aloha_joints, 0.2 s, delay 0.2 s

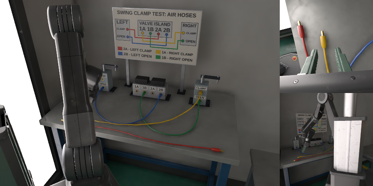R joints -72 33 96 31 39 -73, 193 463 921, -23 35 -91, 84 54 0, 36. Torso joints 445. Base. Camera -45 -547 1562, 43 76 -49, 86 -50 -2
[-1.255, 0.573, 1.669, 0.540, 0.689, -1.278, 0.32, 0.445, 0.000, 0.000, 0.000]

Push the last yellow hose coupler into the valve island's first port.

[-1.281, 0.596, 1.664, 0.552, 0.671, -1.284, 0.32, 0.445, 0.000, 0.000, 0.000]
